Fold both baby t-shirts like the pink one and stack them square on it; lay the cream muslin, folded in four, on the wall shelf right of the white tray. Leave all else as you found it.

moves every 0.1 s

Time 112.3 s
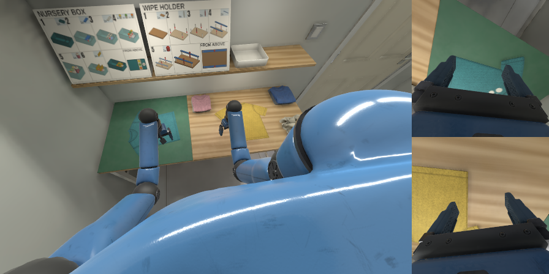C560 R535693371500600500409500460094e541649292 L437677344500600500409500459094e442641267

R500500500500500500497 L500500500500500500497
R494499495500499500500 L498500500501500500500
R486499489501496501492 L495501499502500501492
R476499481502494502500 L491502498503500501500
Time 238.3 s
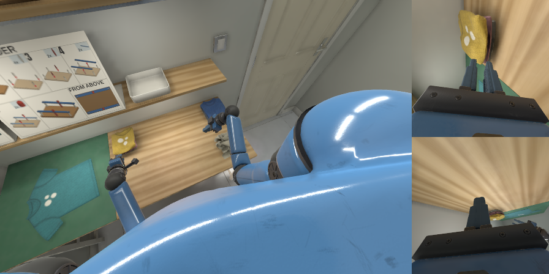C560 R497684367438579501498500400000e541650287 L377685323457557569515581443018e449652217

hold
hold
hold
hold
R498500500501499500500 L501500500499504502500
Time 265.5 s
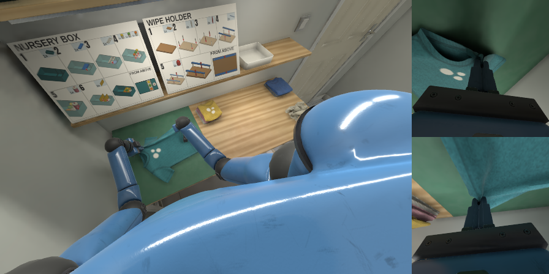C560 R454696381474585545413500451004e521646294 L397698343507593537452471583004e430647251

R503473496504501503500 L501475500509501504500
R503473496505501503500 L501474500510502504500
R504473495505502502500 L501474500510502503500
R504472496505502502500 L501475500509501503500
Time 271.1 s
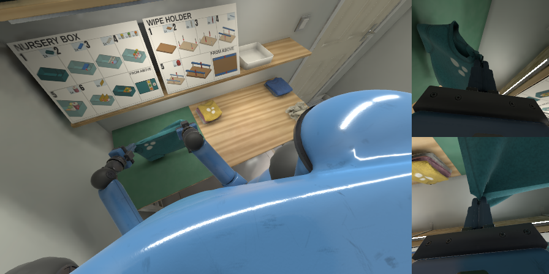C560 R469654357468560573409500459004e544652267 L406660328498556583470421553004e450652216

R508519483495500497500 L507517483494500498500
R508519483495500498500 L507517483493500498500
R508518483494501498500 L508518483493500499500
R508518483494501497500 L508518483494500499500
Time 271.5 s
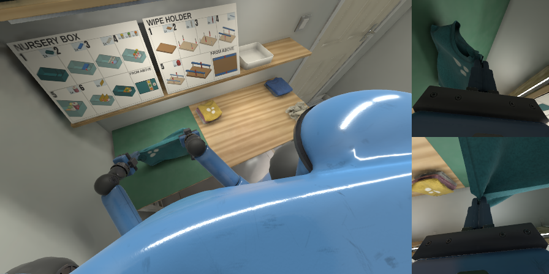C560 R472662350470566569409500459004e549652263 L409667321499563578468426559004e453651211

R507518483495500497500 L508517483495500498500
R507518483495500498500 L507518483495500498500
R508518483495500498500 L507518483494500499500
R508519483495500498500 L508518483494500499500
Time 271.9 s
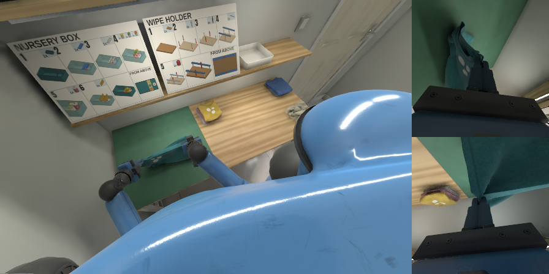C560 R476671341473573563408501460004e554651260 L413676313501570572467433566004e457650206

R507518483495500498500 L508518483494500498500
R508518483495500498500 L507517483495500498500
R508519484495500497500 L507517483495500499500
R508519484495500497500 L507517484495500499500
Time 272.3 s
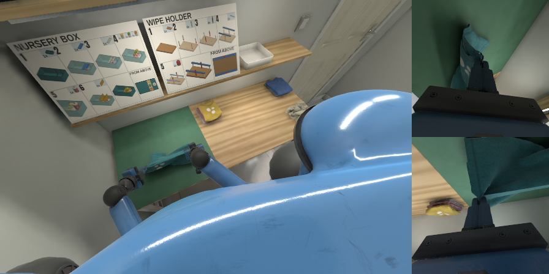C560 R478678335475578558408500460004e559650258 L416683306502575567465438570004e460648202

R507518483495500498500 L508517484494500498500
R507519483495500498500 L507517485495500498500
R507519484495500498500 L507517485496500499500
R508519484495500498500 L507517484496500499500
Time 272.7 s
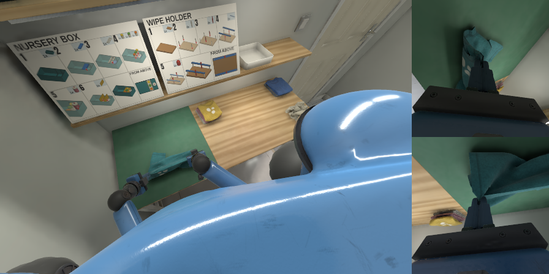C560 R482688326478583551408501460004e563649256 L419692298504580560464445575004e463646198

R508519484495500498500 L506517484496500499500
R507519484495500498500 L506516485496500499500
R507519484495500498500 L506516486496500499500
R507519484495500498500 L507516485496500499500
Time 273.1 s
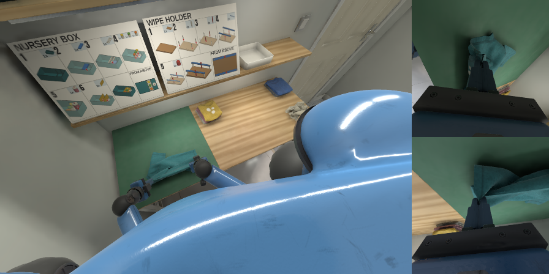C560 R485697319481588544408500460004e567648255 L422699291506583555463450578003e466645195

R507519484495500498500 L507516485496500499500
R507519484496500498500 L506516486496500499500
R507518485496500498500 L506515486497500499500
R506514488496500498500 L505512489497500499500
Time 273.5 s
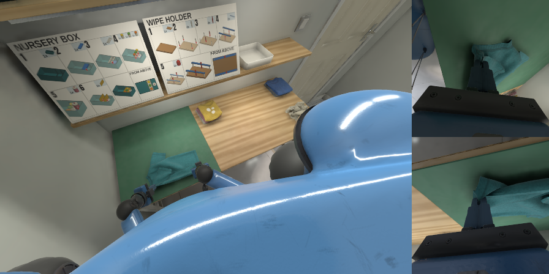C560 R488705312483591538408500460004e570647255 L425706285507586551462455581003e469643192

R504510491 L503508493
R502505495498500499500
L500501499
R500500501
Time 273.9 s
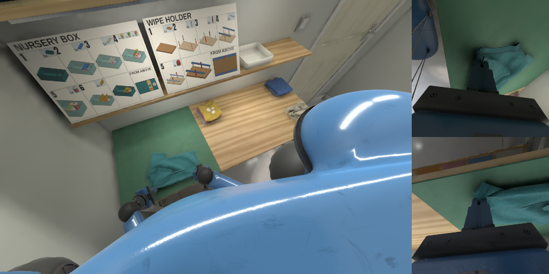C560 R489708310485592536408500460004e570647255 L426708283507587550462457582003e469643192

hold
hold
hold
hold
R501497498499500500500 L501498498498500500500
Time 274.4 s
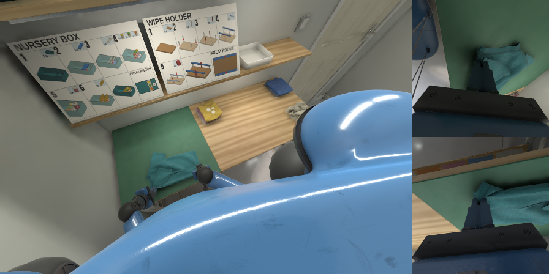C560 R489708310485592535409500460004e570647255 L426708283507587549462457582003e469643192

R502495496497499499500 L502496496496500499500
R503495494496499498500 L502496494495500499500
R503495493495500498500 L503496494494501499500
R504496493495500498500 L503497493494501498500
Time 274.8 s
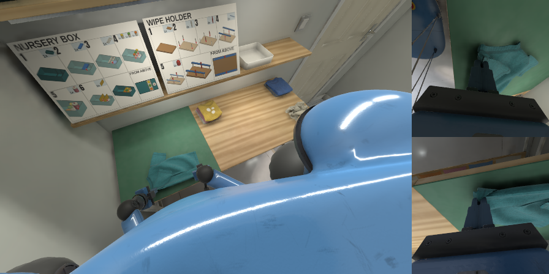C560 R491706307487595529409500459004e570647255 L427707280509590542462464585003e468643192

R504499493495500498500 L503499494495500498500
R504502493495500498500 L502501494496500499500
R504503493496500498500 L502502494497500499500
R504505493497500498500 L503503495497500499500
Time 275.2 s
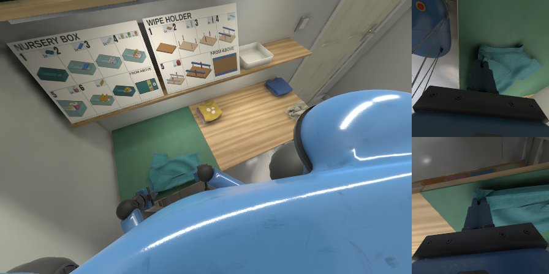C560 R492707304489597523409500459004e570647254 L428707278511592537461470587003e468643192

R504507493497500498500 L502504495497500499500
R503507494497500498500 L501503496497500500500
R502506496498500499500 L501503498498500500500
hold
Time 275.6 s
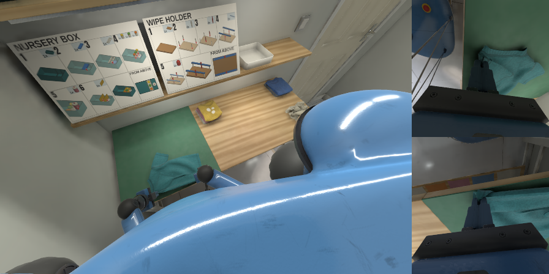C560 R493709302491598519409500459004e570647254 L429709276512593534461473588003e467643192

hold
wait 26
R500500500500500500514 L500500500500500500515
hold
hold
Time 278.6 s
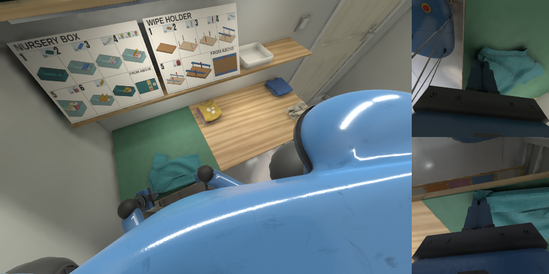C560 R493709302491598520409500459004e570647254 L429709277512593534461473588012e467643192

hold
hold
hold
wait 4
R502500501 L501501498497500499500
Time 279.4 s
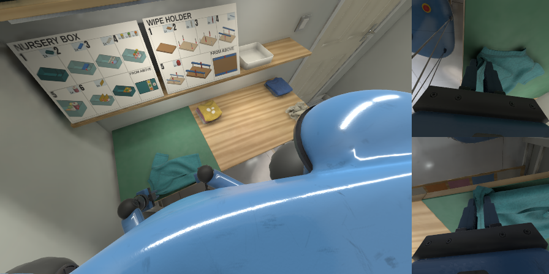C560 R493709302491598520409500459018e570647254 L429709276512594533461474588018e467643192

R505500502499501500500 L501501497493500498500
R508500503 L501501496491499497500
R510501504 L503502494492499497500
R511501505 L503502493495500499500
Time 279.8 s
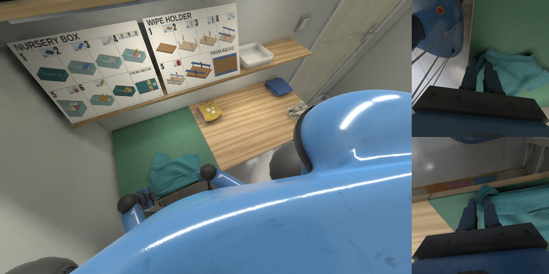C560 R497710303491598519408500460018e571647251 L430710274515596522459485590018e464645194

R511500505 L503501493
R512500505 L504500493
R512500505 L504500493
R509501504 L503500494
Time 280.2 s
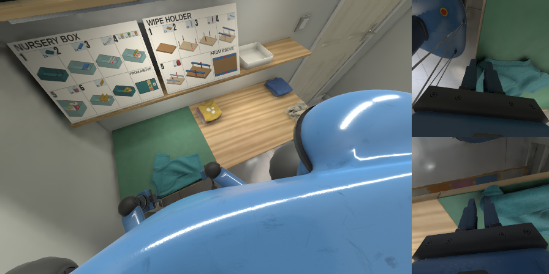C560 R502710306491598519408499460018e571645247 L431710271515596522460486590018e465644192

R506501503 L501500496
L500500498
R501500501
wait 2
R501499500 L500499500
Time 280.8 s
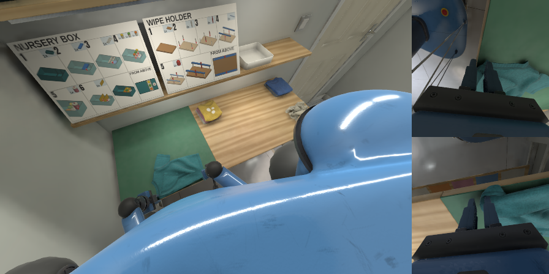C560 R503710306491598519408500460018e571645246 L431710270515596522460486590018e466643191

R501495501500496500500 L500495500
R502490502500491500500 L500491500
R502486504500486499500 L500487501
R502484506501483499500 L500485502
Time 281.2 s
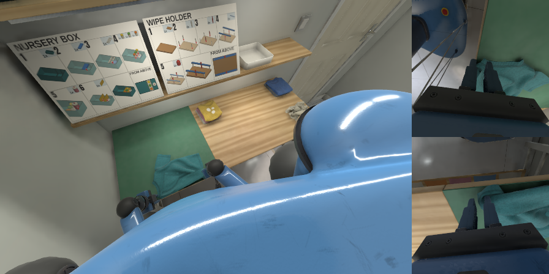C560 R504706307489598517414500448018e570645244 L431706270515596522460486590018e466643191

R500486506501482500500 L500485503500501499500
R499489506500482501500 L499485505
R497490506500482501500 L497486509
R497491507501482501500 L496486512
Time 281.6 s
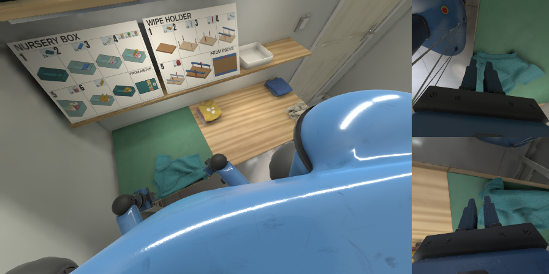C560 R504701310484598514432500427018e566645242 L431700273516596522460486591018e464644193

R497491508501481502500 L495487515
R496492508501481502500 L494487518
R496493509501482501500 L493488521500500499500
R496494509501482501500 L493489524
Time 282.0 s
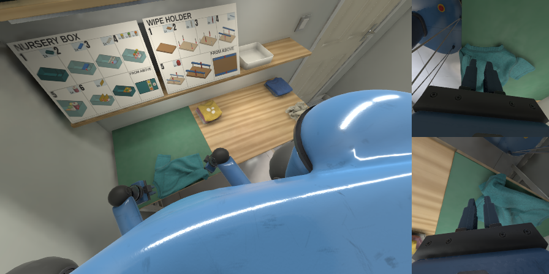C560 R502697314478597510456500410018e561647242 L428694281516596522460486591018e459648200

R496495510501482501500 L492491525
R496496510501482501500 L492493526
R495497510501482502500 L493495526
R495499511500482503506 L493497527500500499506
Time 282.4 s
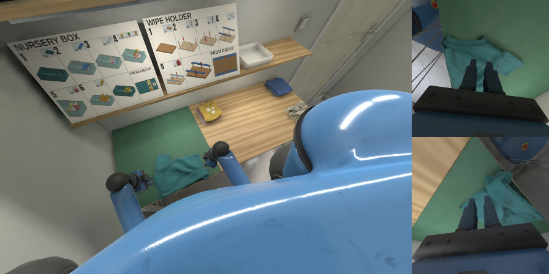C560 R500696318473596505482500402018e555649246 L425691292517596521460487591018e452651211

R494500512500482503500 L494498529499500499500
R493500514500483504511 L494500532498500499512
R492501515499483505500 L495501535498500499500
R491502516499483505515 L496502538498500499510
